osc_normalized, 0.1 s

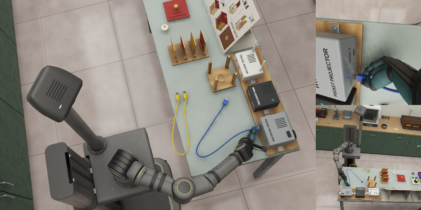R 668 53 38, 64 74 -20, -17 -12 -98, 7, tips 12 29 104, 20 48 105, 5 49 105. Base. Camera 234 -358 1705, 2 37 -93, 97 -24 -8

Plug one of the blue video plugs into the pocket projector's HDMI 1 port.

[0.010, 0.003, -0.001, 0.000, 0.000, 0.000, 1.00, 0.000, 0.000, 0.000, 0.000, 0.000, 0.000, 0.000, 0.000, 0.000, 0.000, 0.000, 0.000]
